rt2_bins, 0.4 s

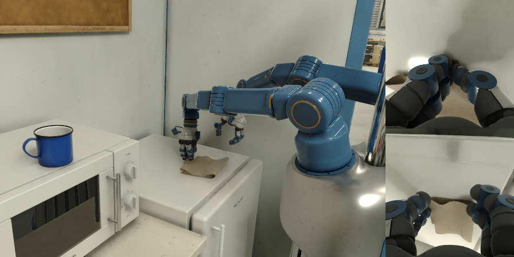R 590 178 946, 15 27 -95, -70 -66 -29, 50, tips 0 -37 115, 16 36 117, -15 36 117. L 583 345 874, -22 7 -97, 67 -71 -20, 0, tips 0 9 115, 16 -7 119, -16 -6 119. Camera -715 722 1426, 91 -27 -31, -27 -96 5

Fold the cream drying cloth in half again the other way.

0 128 128 128 128 128 128 113 128 121 129 128 135 128 128 135 128 128 129 131 127 126 128 238 128 138 128 128 120 127 128 118 127
